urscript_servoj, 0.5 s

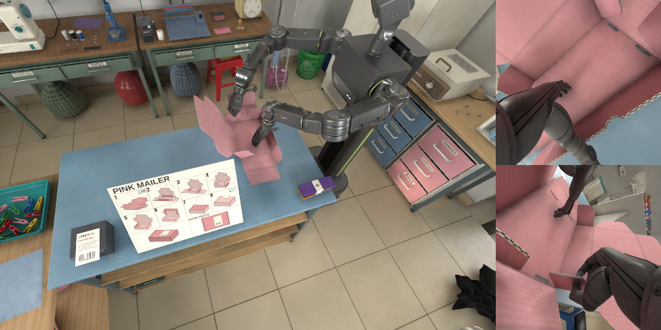R joints 81 39 -95 81 87 -36 -36, 629 -132 887, 33 -12 -94, 34 94 0, 0, tips 14 30 91, 16 42 91, 5 38 53, -9 35 47, -18 35 43. L joints 93 18 -115 86 90 -65 69, 498 34 858, -52 0 -86, -86 -2 52, 81, tips 13 31 89, 17 -111 89, 3 -109 91, -11 -111 88, -26 -105 69. Torso joints 704. Base. Camera 870 713 1777, -21 -50 -84, -95 30 6
servoj([1.4095, 0.6748, -1.6659, 1.4092, 1.5262, -0.6348, -0.6204]) # right
rq_move(255) # right
set_thumb([0.014, 0.030, 0.091]) # right
set_index([0.016, 0.042, 0.091]) # right
set_middle([0.005, 0.038, 0.053]) # right
set_ring([-0.009, 0.035, 0.047]) # right
set_little([-0.018, 0.035, 0.043]) # right
servoj([1.6314, 0.3121, -2.0002, 1.4946, 1.5627, -1.1339, 1.2094]) # left
rq_move(0) # left
set_thumb([0.013, 0.031, 0.089]) # left
set_index([0.017, -0.111, 0.089]) # left
set_middle([0.003, -0.109, 0.091]) # left
set_ring([-0.011, -0.111, 0.088]) # left
set_little([-0.026, -0.105, 0.069]) # left
set_torso([0.704])
set_base([0.000, 0.000, 0.0000])

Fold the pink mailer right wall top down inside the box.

servoj([1.3690, 0.7297, -1.6984, 1.5482, 1.3643, -0.5836, -0.3285]) # right
rq_move(254) # right
set_thumb([0.018, 0.052, 0.075]) # right
set_index([0.021, 0.022, 0.073]) # right
servoj([1.6019, 0.3014, -1.9924, 1.4394, 1.6094, -1.1469, 1.1484]) # left
set_middle([0.004, -0.125, 0.083]) # left
set_ring([-0.010, -0.111, 0.087]) # left
set_torso([0.703])
